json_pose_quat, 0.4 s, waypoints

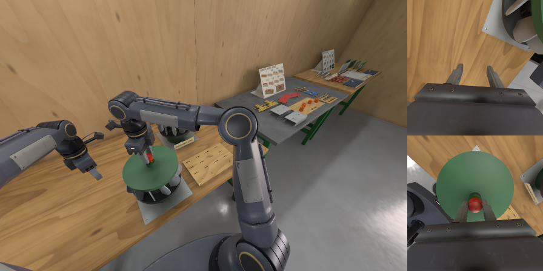R 453 58 255, 0 0 -100, 92 -39 0, 33. L 513 284 177, 0 0 -100, -87 -50 0, 56. Base. Camera 53 -27 672, 70 -26 -66, -35 -94 0
{"right": {"position": [0.453, 0.058, 0.255], "rotation": [0.001, -0.834, -0.552, 0.000], "gripper": 0.033}, "left": {"position": [0.513, 0.284, 0.177], "rotation": [0.002, 0.867, -0.499, 0.001], "gripper": 0.056}, "base": [0.000, 0.000, 0.000]}

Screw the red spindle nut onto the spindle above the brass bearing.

{"right": {"position": [0.452, 0.056, 0.256], "rotation": [0.000, -0.995, -0.098, -0.001], "gripper": 0.023}, "left": {"rotation": [0.001, 0.867, -0.499, 0.000]}, "base": [0.000, 0.000, -0.001]}
